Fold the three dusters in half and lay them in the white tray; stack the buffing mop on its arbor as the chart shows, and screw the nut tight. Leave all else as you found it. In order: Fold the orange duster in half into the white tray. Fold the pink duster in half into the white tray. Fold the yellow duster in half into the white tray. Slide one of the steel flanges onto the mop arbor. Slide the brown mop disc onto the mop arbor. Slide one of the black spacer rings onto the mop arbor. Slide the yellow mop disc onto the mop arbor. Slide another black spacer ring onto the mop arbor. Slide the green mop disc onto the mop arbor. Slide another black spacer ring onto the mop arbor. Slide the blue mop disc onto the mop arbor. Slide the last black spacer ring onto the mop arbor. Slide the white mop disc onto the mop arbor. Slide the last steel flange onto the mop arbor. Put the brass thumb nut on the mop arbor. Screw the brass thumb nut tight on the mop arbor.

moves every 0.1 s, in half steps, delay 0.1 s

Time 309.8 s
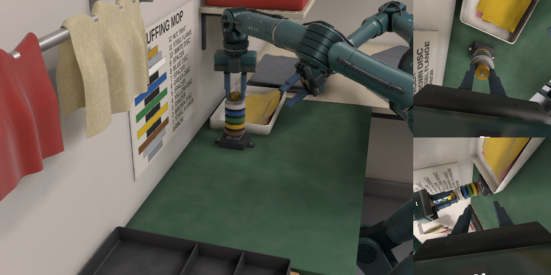C526 R558647614424547456540588523050e654605687 L521638594500600500597500478030e562584532

L502500500500578500500
L500500500500578500500
L500500500500578500500
L500500500500578500500e498502498
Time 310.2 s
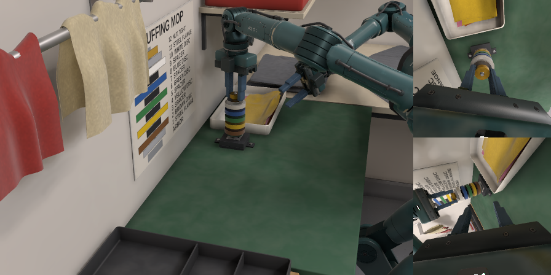C526 R558648614424547456540588523050e654605687 L521638594500600500570500428030e562585531

L500500500500578498500
L502500500500576498500
L502500500500576498500
L502500500500578500500e498502498
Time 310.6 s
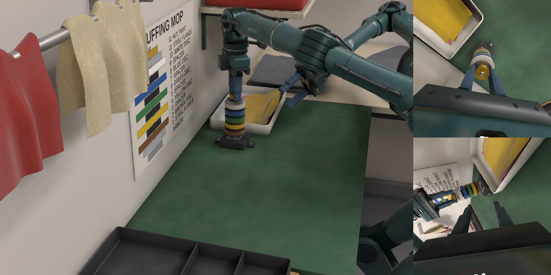C526 R558648614424547456540588523050e654605687 L520638594500600500519500402030e561586531

L502500500500572498500
L502500500500546498500
hold
hold
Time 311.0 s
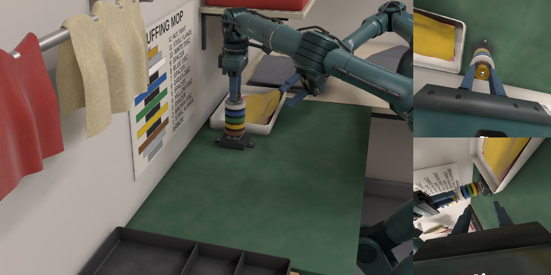C526 R558647614424547456540588523050e654605687 L520638594500600500471500404030e561587531

hold
L502500500500532498500
L502500500500564498500
L502500500500576498500e500502498
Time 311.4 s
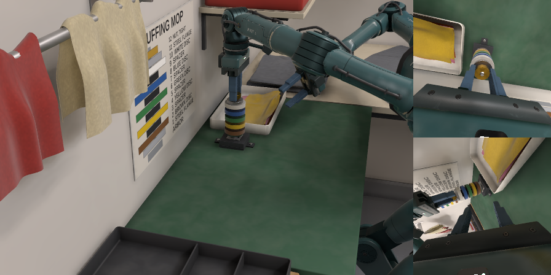C526 R558648614424547456540588523050e654605687 L520638594500600500461500408030e561587531

L502500500500578498500
L502500500500578498500
L502500500500578498500
L502500500500576498500e500502500
